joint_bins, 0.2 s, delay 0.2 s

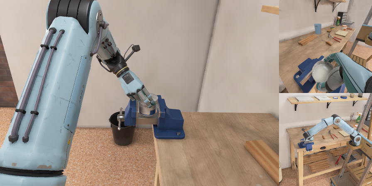R joints 8 45 3 78 138 -88 1, 819 -287 1027, 18 -52 -84, -95 -33 0, 72, tips 16 5 124, 24 93 125, 6 91 125, -10 43 56, -22 42 51. Torso joints 631. Camera 89 -224 1434, 88 -4 -46, -3 -100 4

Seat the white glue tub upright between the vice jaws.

128 129 128 128 128 129 129 154 128 128 128 128 128 128 128 128 128 128 128 128 128 128 128 128
